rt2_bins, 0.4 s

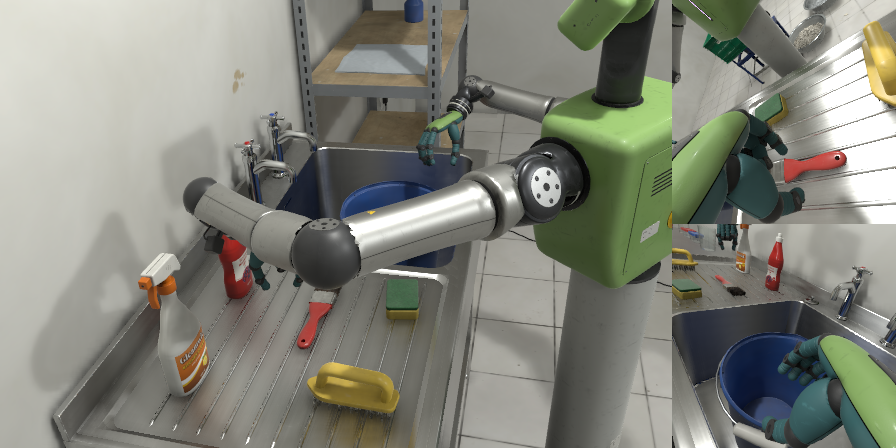R 589 -125 975, -39 34 -86, 27 93 25, 51, tips 15 14 124, 21 80 125, 4 80 125, -12 81 122, -27 82 109. L 355 512 1031, 5 -6 -100, 53 85 -2, 26, tips 15 -18 124, 15 -76 126, 6 -43 74, -10 -40 67, -22 -39 60. Camera -525 956 1763, 71 -47 -53, -59 -81 -7

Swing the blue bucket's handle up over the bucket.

0 123 132 105 139 131 152 119 128 128 128 128 128 128 128 128 128 128 128 128 128 128 128 113 123 89 129 126 73 186 128 128 128 128 128 128 128 128 128 128 128 128 128 128 128
